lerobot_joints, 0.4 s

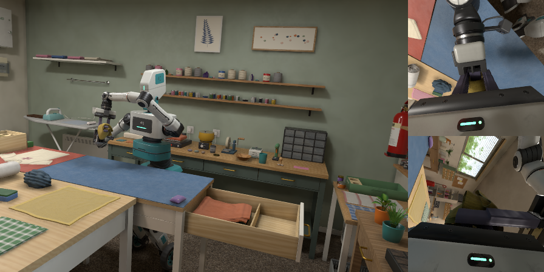R joints 28 44 -38 126 147 -11 173, 440 -1 406, 36 86 36, -30 -26 92, 12. L joints 131 -10 -100 76 117 -94 -34, 410 -78 354, 27 19 -95, -88 44 -16, 34. Torso joints 301. Base. Camera 1522 1558 724, -80 -58 -17, -60 80 8
{"right_j1.pos": 27.9, "right_j2.pos": 44.0, "right_j3.pos": -38.1, "right_j4.pos": 126.0, "right_j5.pos": 146.6, "right_j6.pos": -10.9, "right_j7.pos": 173.5, "right_grip.pos": 10, "left_j1.pos": 131.2, "left_j2.pos": -10.3, "left_j3.pos": -99.8, "left_j4.pos": 75.9, "left_j5.pos": 116.6, "left_j6.pos": -94.1, "left_j7.pos": -34.1, "left_grip.pos": 26, "t1.pos": 300.5, "forward.pos": 0.0, "left.pos": 0.0, "turn_left.pos": 0.0}

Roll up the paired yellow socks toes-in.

{"right_j1.pos": 27.5, "right_j2.pos": 44.3, "right_j3.pos": -37.5, "right_j4.pos": 125.8, "right_j5.pos": 146.9, "right_j6.pos": -11.6, "right_j7.pos": 173.5, "right_grip.pos": 10, "left_j1.pos": 132.4, "left_j2.pos": -8.3, "left_j3.pos": -100.9, "left_j4.pos": 77.3, "left_j5.pos": 117.2, "left_j6.pos": -93.9, "left_j7.pos": -35.1, "left_grip.pos": 24, "t1.pos": 300.2, "forward.pos": 0.0, "left.pos": 0.0, "turn_left.pos": 0.0}
